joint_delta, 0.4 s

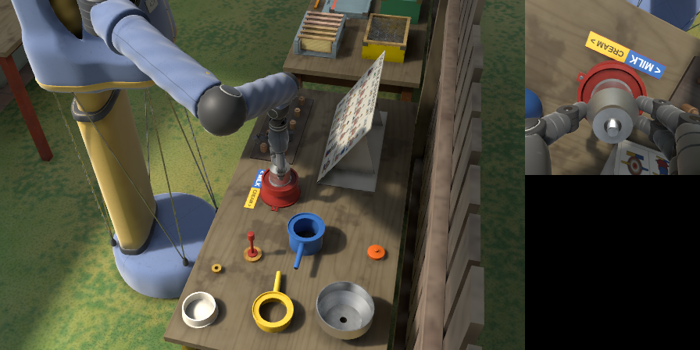R joints 87 48 -118 120 -63 -17 58, 573 -261 128, 0 1 -100, -17 98 1, 65, tips 0 -46 176, 15 41 178, -15 43 178. Torso joints 881. Base. Camera 698 -1681 1507, -9 70 -71, 100 9 -4

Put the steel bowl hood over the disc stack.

R499501500500501499499485t500521496i500484497m500483497 B500500500
